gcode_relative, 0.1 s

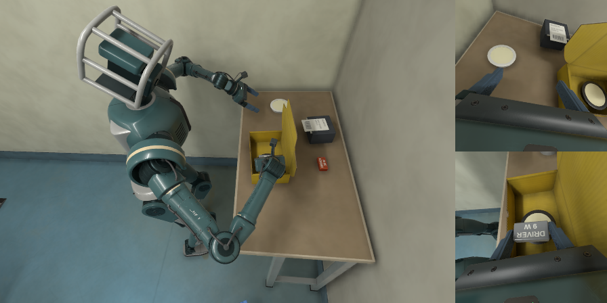R 449 -127 114, 13 68 -72, 99 -14 5, 68. L 493 199 145, 77 -20 -61, -25 -97 1, 110. Base. Camera 225 -693 965, 7 60 -79, 98 -20 -7

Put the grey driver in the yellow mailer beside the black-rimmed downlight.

T1 G91 G1 X6.4 Y21.4 Z-1.4 A0.9 B0.6 C-0.5 S60.0
